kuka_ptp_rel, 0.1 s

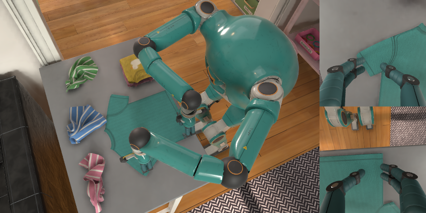R joints 125 18 -74 98 90 -92 17, 365 137 751, 1 -1 -100, 0 100 -1, 34, tips 0 -26 146, 12 25 147, -12 25 147. L joints 116 66 -76 91 -86 88 -38, 582 202 752, 0 0 -100, 0 -100 0, 34, tips 0 26 145, 12 -25 146, -12 -25 146. Torso joints 274. Base. Camera 663 507 1740, -21 -45 -87, -91 41 2

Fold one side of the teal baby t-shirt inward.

R: PTP_REL {A1 -0.30, A2 -0.05, A3 -0.33, A4 0.08, A5 -0.40, A6 0.28, A7 0.05}
R: GRIP(34.2)
L: PTP_REL {A1 0.68, A2 0.17, A3 -1.65, A4 0.10, A5 0.40, A6 -1.19, A7 -0.04}
L: GRIP(34.2)
SET_torso({t1 -1.0})
